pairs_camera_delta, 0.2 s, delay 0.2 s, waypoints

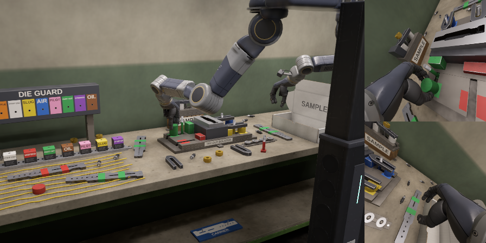R 465 -91 1617, -5 93 36, -39 -35 85, 41, tips 15 18 124, 24 74 126, 6 75 126, -10 40 66, -21 39 60. L -42 19 1553, 0 96 27, -30 26 -92, 35, tips 15 -21 125, 24 -72 126, 6 -71 126, -10 -42 56, -22 -42 51. Base. Camera 518, 1 -96 -27

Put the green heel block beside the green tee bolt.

R: position x=-34 y=+93 z=-29 rotation rx=-2.1 ry=+4.2 rz=+0.1 grip=-6 thumb thumb_x=+0 thumb_y=+3 thumb_z=+0 index index_x=+0 index_y=-1 index_z=+0 middle middle_x=+0 middle_y=-2 middle_z=+0 ring ring_x=+0 ring_y=+0 ring_z=+1 little little_x=+0 little_y=+0 little_z=-1 | L: position x=-1 y=-18 z=-6 rotation rx=-0.4 ry=-0.1 rz=+0.2 grip=+17 thumb thumb_x=+0 thumb_y=+8 thumb_z=+0 index index_x=+0 index_y=-9 index_z=+0 middle middle_x=+0 middle_y=-10 middle_z=+0 ring ring_x=+0 ring_y=+1 ring_z=+3 little little_x=+0 little_y=+2 little_z=+3 | base forward=+0 left=+1 turn_left=+0.0
